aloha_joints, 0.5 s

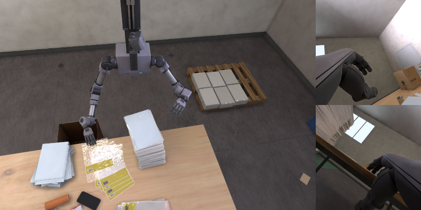R joints 0 25 63 -32 38 52, 544 -390 -28, 73 26 -64, 60 22 77, 85, tips 15 -3 124, 25 97 126, 5 97 125, -15 97 122, -38 95 107. L joints 29 35 123 63 -43 10, 590 242 437, 63 -63 -45, -49 12 -86, 40, tips 15 -19 124, 23 -74 126, 5 -75 125, -13 -75 122, -34 -75 109. Torso joints 349. Base. Camera 1352 -10 1608, -58 11 -81, 11 99 6
[0.503, 0.616, 2.148, 1.099, -0.757, 0.170, 0.42, 0.015, -0.019, 0.124, 0.023, -0.074, 0.126, 0.005, -0.075, 0.125, -0.013, -0.075, 0.122, -0.034, -0.075, 0.109, -0.003, 0.440, 1.096, -0.554, 0.665, 0.901, 0.89, 0.015, -0.003, 0.124, 0.025, 0.097, 0.126, 0.005, 0.097, 0.125, -0.015, 0.097, 0.122, -0.038, 0.095, 0.107, 0.349, 0.000, 0.000, 0.000]

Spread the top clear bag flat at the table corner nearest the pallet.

[0.503, 0.617, 2.148, 1.100, -0.756, 0.170, 0.43, 0.015, -0.019, 0.124, 0.023, -0.074, 0.126, 0.005, -0.075, 0.125, -0.013, -0.075, 0.122, -0.034, -0.075, 0.109, -0.065, 0.455, 1.131, -0.445, 0.702, 0.822, 0.84, 0.015, -0.002, 0.124, 0.025, 0.093, 0.125, 0.005, 0.093, 0.125, -0.016, 0.096, 0.122, -0.038, 0.095, 0.107, 0.349, 0.000, 0.000, 0.000]
